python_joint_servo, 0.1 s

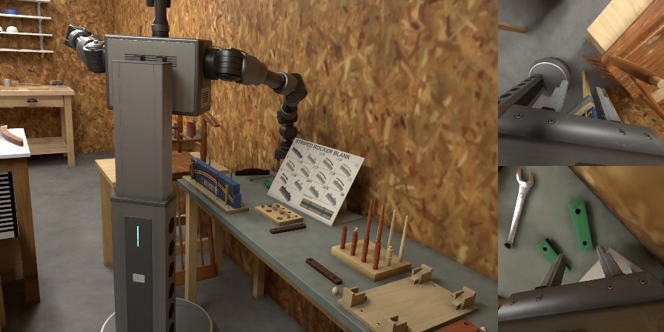R joints 75 40 -122 61 -48 8 -65, 545 -457 71, 0 0 -100, 5 -100 0, 58. L joints 107 46 -117 121 -71 2 53, 447 315 307, 0 0 -100, 95 -32 0, 48. Torso joints 894. Base. Camera -1503 -618 667, 95 16 -27, 18 -98 5
right.servo_j([1.317, 0.692, -2.129, 1.068, -0.843, 0.144, -1.133])
right.gripper.move(0.058)
left.servo_j([1.860, 0.805, -2.045, 2.107, -1.245, 0.040, 0.932])
left.gripper.move(0.048)
torso.move(0.894)
base.move(0.000, 0.000, 0.000)

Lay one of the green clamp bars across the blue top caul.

right.servo_j([1.259, 0.655, -2.129, 0.976, -0.800, 0.173, -1.152])
left.servo_j([1.861, 0.805, -2.044, 2.110, -1.245, 0.039, 0.935])
